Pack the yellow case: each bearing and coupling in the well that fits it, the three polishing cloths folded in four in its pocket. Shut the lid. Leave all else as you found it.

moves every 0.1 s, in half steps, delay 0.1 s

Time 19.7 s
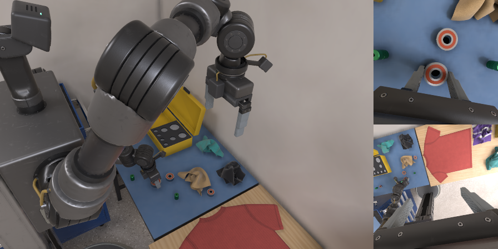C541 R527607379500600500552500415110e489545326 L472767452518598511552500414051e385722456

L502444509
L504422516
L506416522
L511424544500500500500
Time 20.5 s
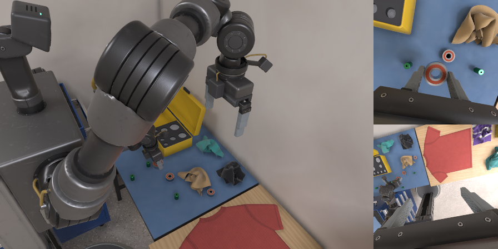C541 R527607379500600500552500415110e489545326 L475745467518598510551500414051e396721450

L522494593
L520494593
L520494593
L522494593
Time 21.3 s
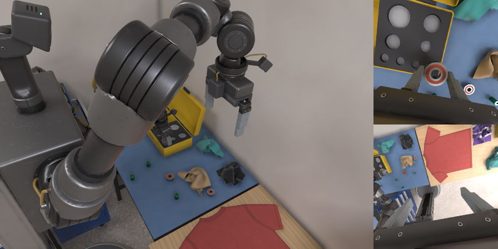C541 R527607379500600500552500415110e489545326 L483744503517598510552500414051e410715461

L520494593
L519494590
L519494588
L518496578
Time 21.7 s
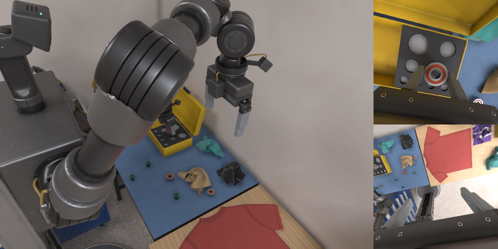C541 R527607379500600500552500415110e489545326 L487743522517598510552500414051e417709472

L517498567
L514498554
L510498540
L504498522
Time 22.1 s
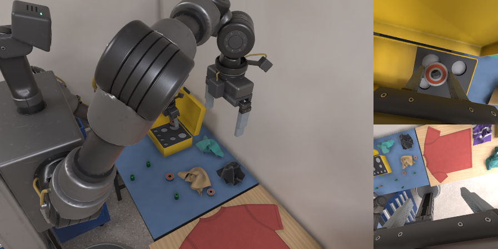C541 R527607379500600500552500415110e489545326 L491743537517598510552500414051e423702483

hold
hold
hold
hold
L500512500
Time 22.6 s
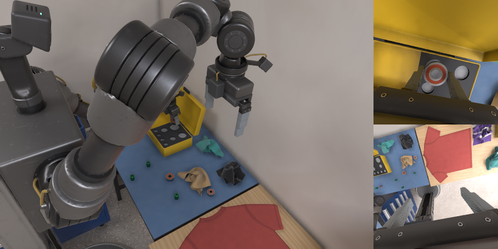C541 R527607379500600500552500415110e489545326 L491742539518598511552500414051e423701483

L498524499
L498532499
L498528499
L498524499
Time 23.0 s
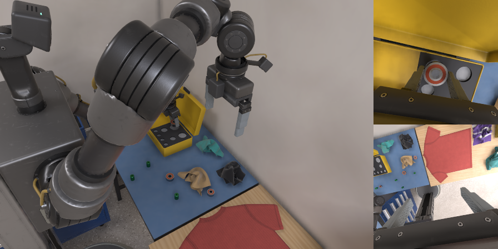C541 R527607379500600500552500415110e489545326 L491748539517598510552500414051e422702483

L498518499
hold
hold
hold
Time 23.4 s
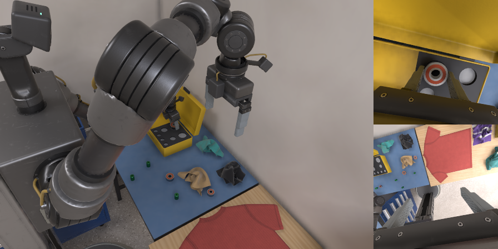C541 R527607379500600500552500415110e489545326 L491751538518598511552500414051e422702483

hold
L500502500
L500506500
L500506500
L500504500
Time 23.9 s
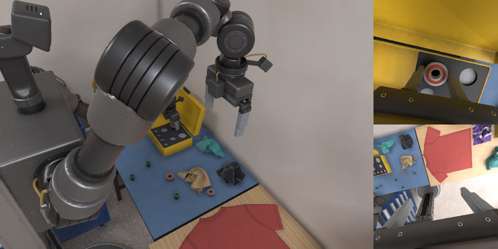C541 R527607379500600500552500415110e489545326 L491751539518598511552500414051e422702483

hold
hold
L498502499500500500514
hold
hold
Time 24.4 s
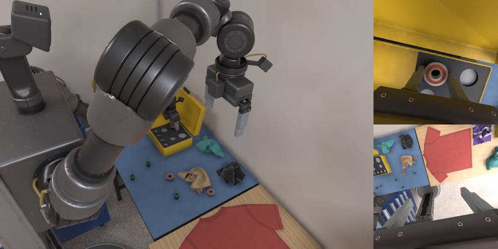C541 R527607379500600500552500415110e489545326 L491752539518598511552500414051e422702483

hold
L500502500
hold
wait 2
L499474498
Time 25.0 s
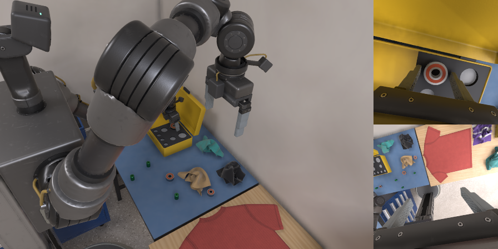C541 R526607378500600500552500415110e489545326 L491752538518598511552500414065e422702483

L494450490
L494444463
L494464432
L496482410
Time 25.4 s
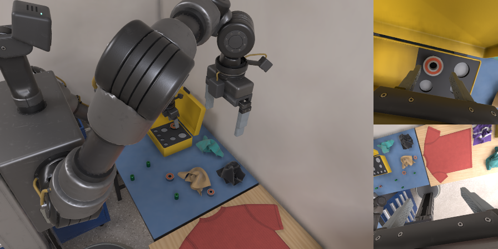C541 R527608379500600500552500415110e489545326 L490744534518598511552500414065e421703481

L496494403
L496502401
L496504401500500500497
L498504402
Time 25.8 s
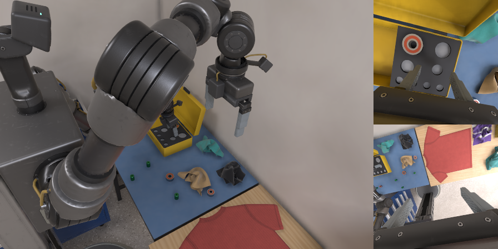C541 R527607379500600500552500415110e489545326 L489742512518598511552500414065e416711468

L496502401
L496502403
L496502401
L497502404
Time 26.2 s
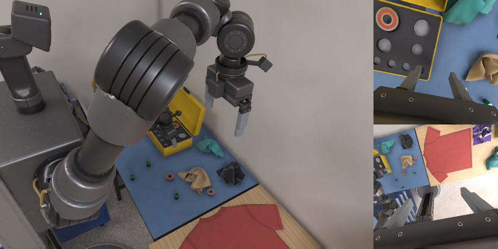C541 R527607379500600500552500415110e489545327 L489743495518598512552501414062e411715462

L496502403
L495502405
L495504405498500499497
L496514408
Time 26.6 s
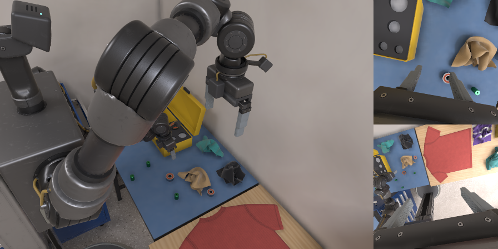C541 R527607379500600500552500415110e489545326 L488743472518598511552500415062e406718456

L498530416
L501556444
L501576473
L502580494
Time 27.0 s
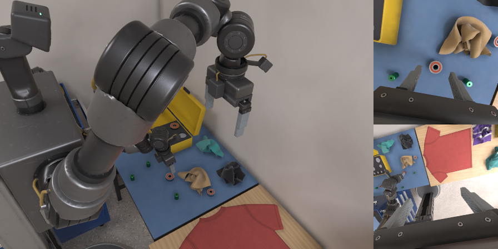C541 R527607378500600500552500415110e489545326 L488751460518598511552500415062e404718454

L502572501
L501556502
L500542500
L500524500
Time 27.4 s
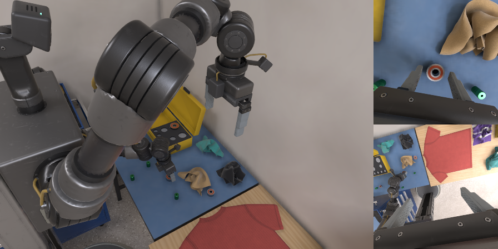C541 R527607379500600500552500415110e489545326 L488766460518598511552500415059e401719455

hold
hold
hold
L500500500500502500496
hold
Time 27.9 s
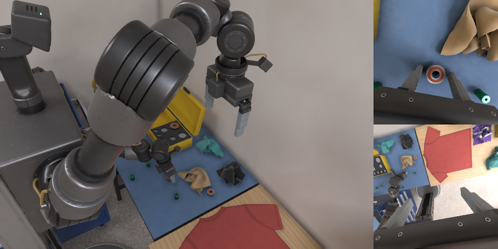C541 R527607379500600500552500415110e489545326 L488767460518598511552500414059e401719455

L500500500500500500500
L500498500500500500496
hold
L500500500500500500496
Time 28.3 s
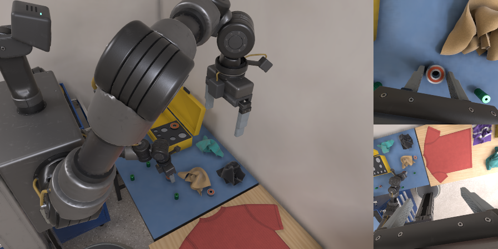C541 R527607379500600500552500415110e489545326 L488767460518598511551500414052e401719455

hold
L500500500500500500496
hold
L500500500500500500496
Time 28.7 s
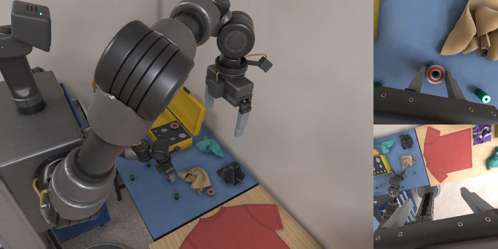C541 R527607379500600500552500415110e489545326 L488767460518598511551500414044e401719455

L500500500
L500500500500500500496
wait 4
L500474500
L500446500
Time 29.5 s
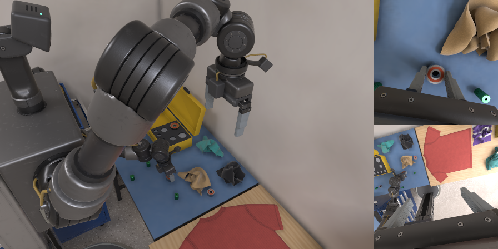C541 R527608379500600500552500415110e489545326 L488765460518598511551500414041e401719455

L500422500
L499414502
L505412514
L509422529
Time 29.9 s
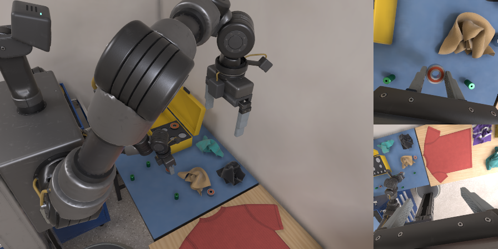C541 R526607378500600500552500415110e489545326 L488749461518598510551500414041e404718454

L513448558
L518476578
L521496589
L523498589
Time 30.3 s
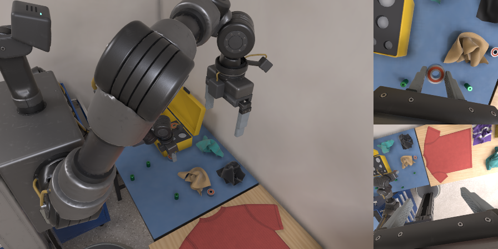C541 R527607379500600500552500415110e489545326 L492742475518598510551500414041e411716456

L521498591
L521498589
L523498591
L523498591
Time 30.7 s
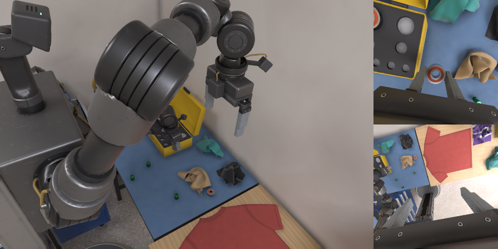C541 R527607379500600500552500415110e489545326 L496742491518598510551500414041e415713460

L521498591
L521500589
L520500586
L519500582
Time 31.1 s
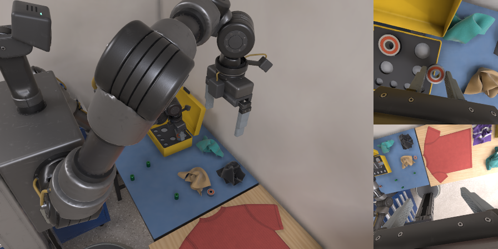C541 R527607379500600500552500415110e489545326 L500742512518598510551500414041e424706471

L515512564
L511528544
L504538524
L500534508
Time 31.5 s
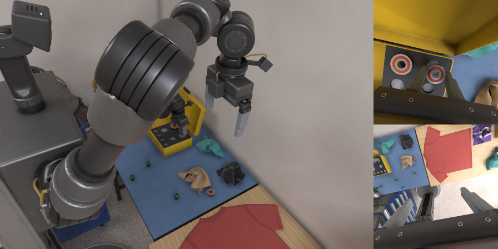C541 R527608379500600500552500415110e489545326 L503747522518598510551500414041e427702477

L498520499
hold
hold
L501504498
L501508498
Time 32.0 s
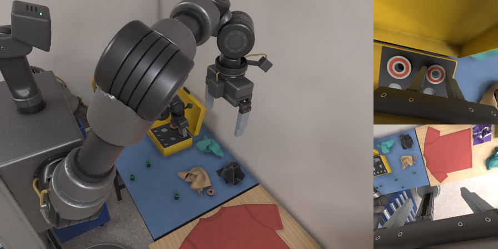C541 R527607379500600500552500415110e489545326 L503750522518598511551500414041e426702477

L499510498
L498508499
L498506499
L500504500
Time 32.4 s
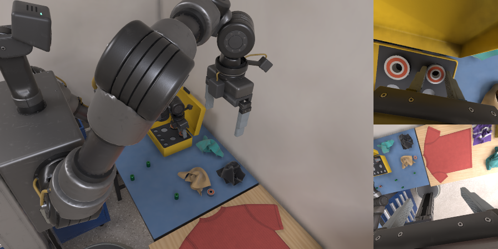C541 R527608379500600500552500415110e489545326 L503752522518598511551500414041e426702477

hold
hold
hold
L500502500500500500511
hold
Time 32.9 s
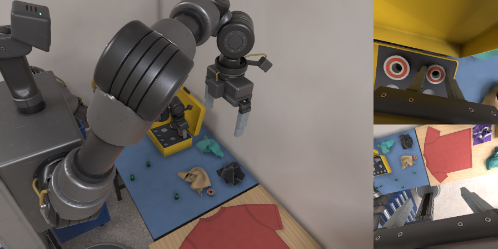C541 R526607378500600500552500415110e489545326 L503752522518598511551500414041e426702477

hold
hold
hold
hold
hold
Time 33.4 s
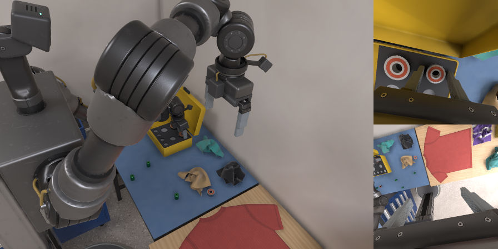C541 R526607379500600500552500415110e489545326 L503752522518598511551500414052e426702477

L499476498
L496452493
L503442476500506500500
L510454455501516498500
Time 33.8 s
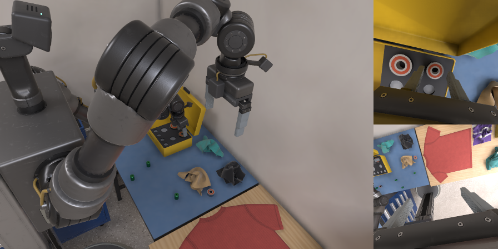C541 R527608379500600500552500415110e489545326 L502746521518598511551500414052e426703476

L524472434501524498500
L532492422499528498500
L536502415499532498500
L536504415499532496497
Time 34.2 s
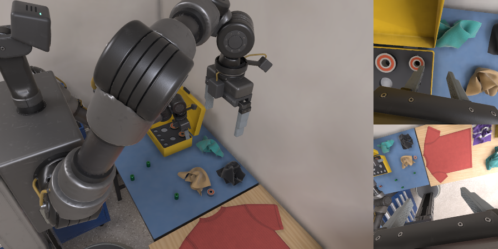C541 R527607379500600500552500415110e489545326 L508741505522597506533499405052e428704468

L534502416499532496500
L534502414499532496497
L534502414501532496500
L533502420501528496500
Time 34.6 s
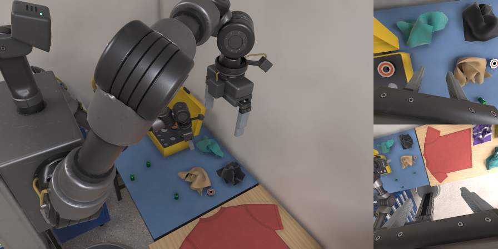C541 R526607379500600500552500415110e489545326 L515742489525597502513499401049e430704462

L521500448499518498500e513494485
L507500481e512492503
Le511490513
Le510488517
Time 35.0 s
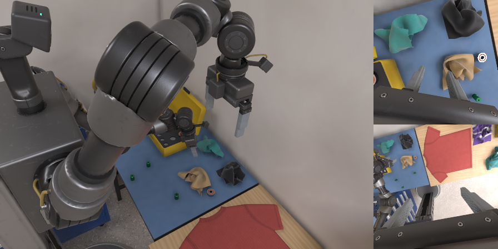C541 R527608378500600500552500415110e489545327 L518742480526596499502499400049e433703459

Le509486519
L500500500e511486522
Le512486524
L500500500e513484528
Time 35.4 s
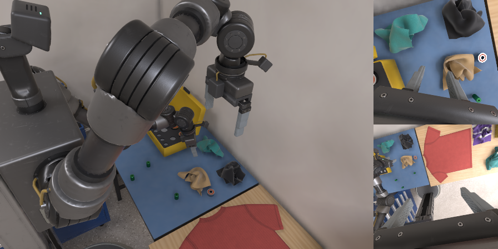C541 R527608378500600500552500415110e489545326 L518742481527596499503499400049e435700463

L504500493500504500500e513482527
L514500463501514498500e517482513
L527502433499526498500e519482499
L534502414499532498500e522482487
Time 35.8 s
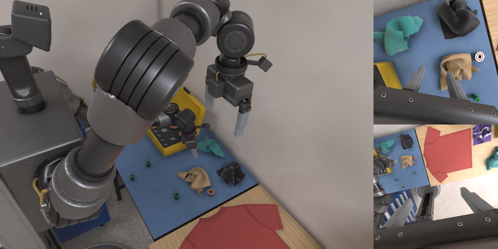C541 R526607379500600500552500415110e489545326 L521742474528596497493499400049e438697466

L535502412499532496500e523484484
L535500412499532496500
L534500416499532496500
L534502416499532496500
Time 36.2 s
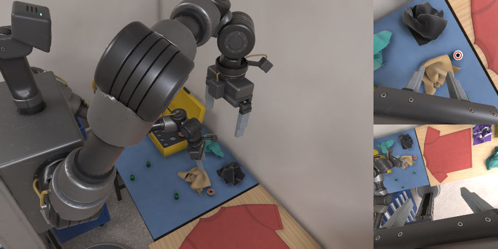C541 R527608378500600500552500415110e489545327 L528743458528596491474499404049e442694464

L530504423499528496500
L518502451499518498500e520478495
L507498481e514480510
L504504493500502500500e510482515
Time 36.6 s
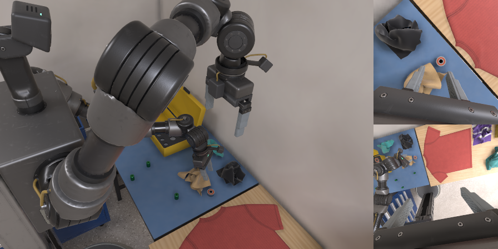C541 R527607378500600500552500415110e489545327 L533743445528595486458499409049e447689461

L511522476501510498500e512484501
L517542461499514498500
L518562465499510498500
L514574481
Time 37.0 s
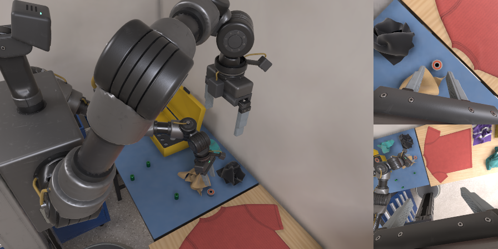C541 R526607379500600500552500415110e489545326 L535749440528595484452500412049e450686461

L508576494
L505562497
L504550499
L502536499
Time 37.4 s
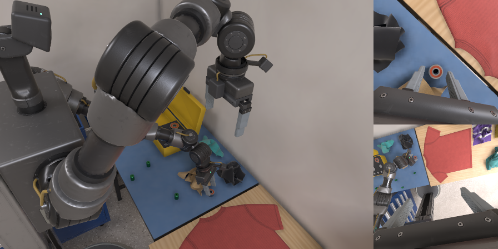C541 R527607379500600500552500415110e489545326 L537763438528595484452499412049e453682457

L502518499
hold
hold
hold
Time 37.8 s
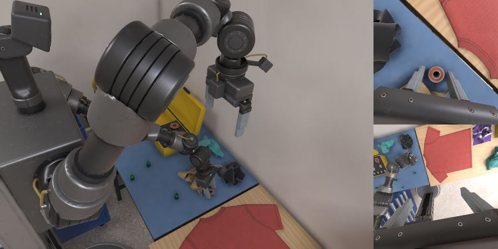C541 R527608378500600500552500415110e489545326 L537767438529594484452500412049e455679453

hold
hold
L500500500500500500496
hold
hold
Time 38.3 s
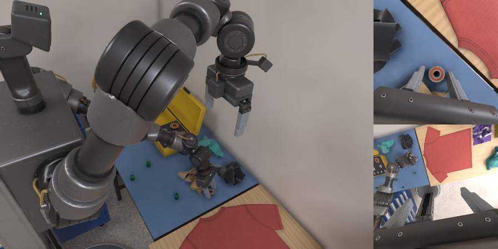C541 R527607379500600500552500415110e489545326 L537767438529594484452500412049e455679453

L498500499500500500496
hold
L500500500500500500496
hold
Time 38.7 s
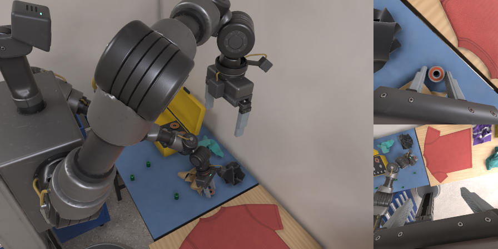C541 R527607379500600500552500415110e489545326 L537767438529595484452500412041e455680454

L500498500500500500496
L498500499
L500500500500500500496
L500500500
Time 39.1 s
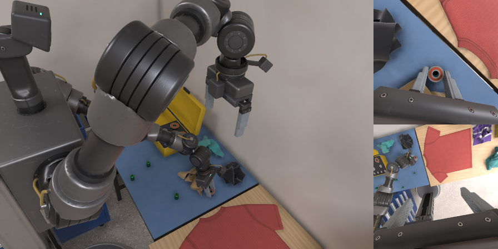C541 R527607378500600500552500415110e489545326 L537767438529595484452500412034e455679453

L500500500500500500496
hold
hold
L500474500
L500446500
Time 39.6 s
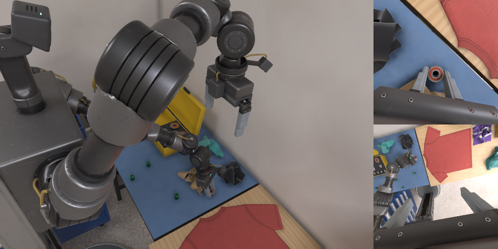C541 R527607378500600500552500415110e489545326 L537766438528595484452500412034e455679453

L499422502
L498412501
L493410509
L486418519499496502500
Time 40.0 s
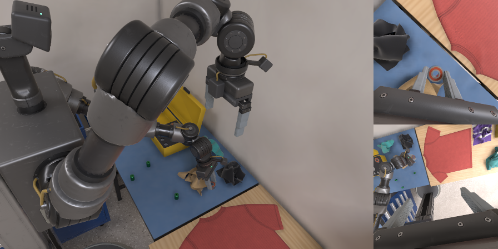C541 R527607379500600500552500415110e489545326 L537751438529594484452500412034e452683459

L473442544499486502500
L459470567500478500500
L451492580500474500500
L450498584500474500500
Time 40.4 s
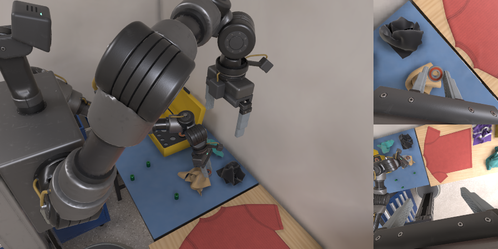C541 R527608378500600500552500415110e489545326 L531741448531594487461500408034e448687464

L450500584499474502500
L449500581499474502500
L449500581502474501500e466532501
L451498580502474501500e471534477
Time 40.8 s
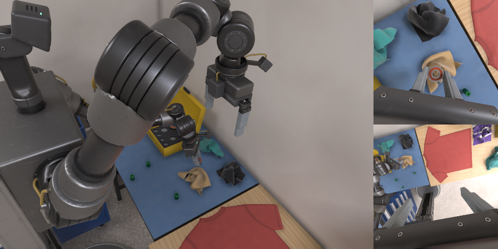C541 R527608379500600500552500415110e489545326 L520740467532594494481500402034e438696469

L449500581500474500500e474534458
L449500581499474502500e478530452
L446504583501472502500e476530460
L446502583501472502500e473528472
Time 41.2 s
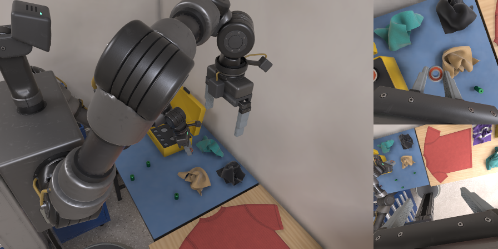C541 R527607379500600500552500415110e489545326 L509740483533595499499499400034e433702460

L447500581502474501500e469526485
L446498583502474501500e466524495
L446500583502474501500e469520508
L446500583500474500500
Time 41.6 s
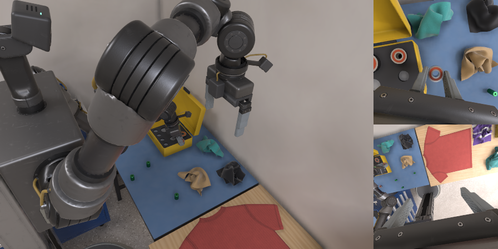C541 R527608379500600500552500415110e489545326 L500741497532595505515500401034e429706458

L448500583500474500500
L449498581500474500500
L449500581502474501500
L449500579502474501500
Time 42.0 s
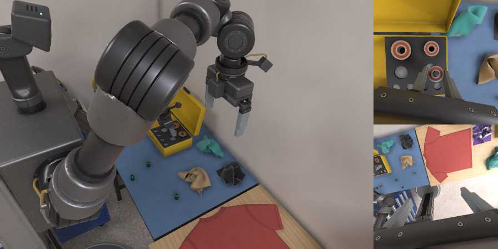C541 R527608379500600500552500415110e489545326 L488741516531595511535499406034e423708464

L449500579502474501500
L451502574500476500500
L464520554500482500500
L478536533500488500500
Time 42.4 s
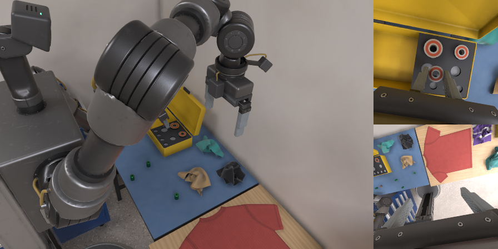C541 R526607379500600500552500415110e489545326 L479741530528595515548500413034e419709470

L487544515
L495536505
L500522500
hold
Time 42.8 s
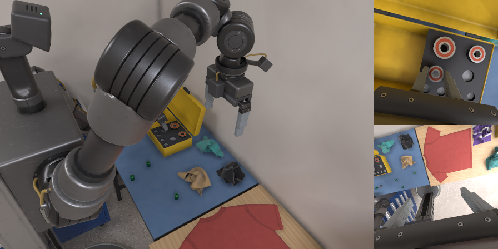C541 R526607379500600500552500415110e489545326 L477750533527595517552500414034e410711477

hold
hold
hold
L499502498
L497504495
